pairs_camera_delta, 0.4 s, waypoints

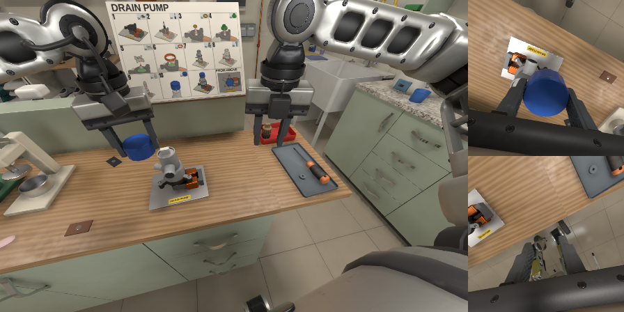R 77 -37 351, 0 72 69, 100 5 -5, 40. L -217 -22 358, 0 72 69, -90 29 -31, 58. Base. Head -20 44. Camera 468, 0 -72 -69

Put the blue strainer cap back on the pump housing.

R: position x=+0 y=+0 z=+0 | L: position x=+16 y=-31 z=+34 rotation rx=+0.3 ry=-35.1 rz=-33.7 grip=-10 | base forward=+0 left=+0 turn_left=+0.0 | head pan=+0.1 tilt=+0.0
